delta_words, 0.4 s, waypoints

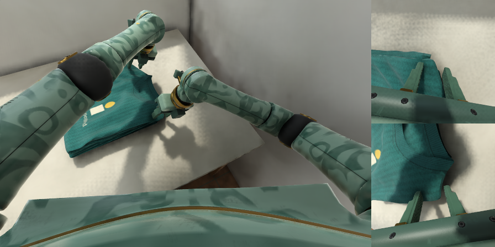R -89 458 278, -58 81 7, 76 50 41, 42. L -220 446 520, -52 84 15, 80 42 43, 38. Base. Camera 1310, 0 89 47, 100 0 0

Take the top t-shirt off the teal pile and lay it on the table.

R left 6 up 4 near 4 close 15 L left 6 up 4 near 2 tipaway 0 close 13 B501499500
